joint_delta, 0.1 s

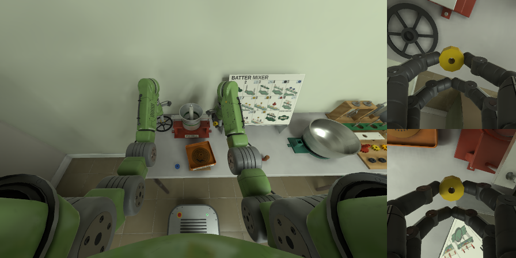R joints -5 10 58 42 128 137 115, 590 -153 185, 4 1 -100, 95 31 5, 23, tips 19 -19 147, 18 20 146, -18 6 142, -18 -7 142. L joints 1 29 22 63 115 152 135, 612 207 179, 1 1 -100, -94 -33 -1, 24, tips 19 19 146, 18 -20 146, -18 -6 142, -18 6 142. Torso joints 833. Base. Head 0 55. Camera 107 0 809, 58 0 -82, 0 -100 0

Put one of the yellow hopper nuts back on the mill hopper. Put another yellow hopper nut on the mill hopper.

R483636444410496502460485t500514494i500480492m500495497r500505497 L464553507454460550542486t500486495i500520493m500505498r500495498 B500500500 E500500
